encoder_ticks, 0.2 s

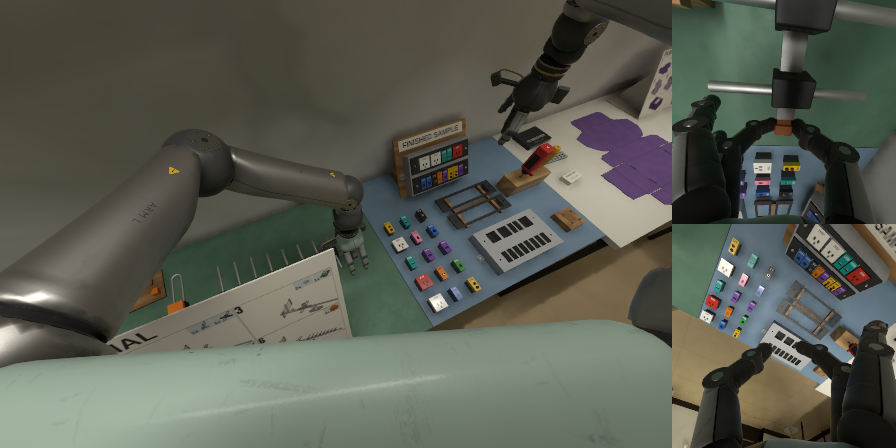R joints 113 40 -129 54 -81 28 131, 632 -480 414, 0 0 -100, 86 -51 0, 27, tips 0 -23 145, 23 93 137, 0 21 146, -23 102 129. L joints 80 -4 -122 77 -54 -9 14, 478 -71 110, 9 -5 -99, 93 37 6, 13, tips 0 16 144, 23 -77 145, 0 -15 145, -23 -78 145. Torso joints 936. Base. Camera 126 -9 847, 52 -3 -86, -7 -100 0
3335,2503,576,2661,1128,2365,3533,27,0,-23,145,23,93,137,0,21,146,-23,102,129,2953,1999,665,2923,1433,1951,2210,13,0,16,144,23,-77,145,0,-15,145,-23,-78,145,936,0,0,2048

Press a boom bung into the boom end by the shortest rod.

3337,2505,577,2665,1127,2362,3536,27,0,-23,145,23,97,133,0,21,147,-23,102,129,2956,2001,666,2929,1428,1951,2213,0,0,-17,124,23,-78,146,0,33,110,-23,-77,145,936,0,0,2048
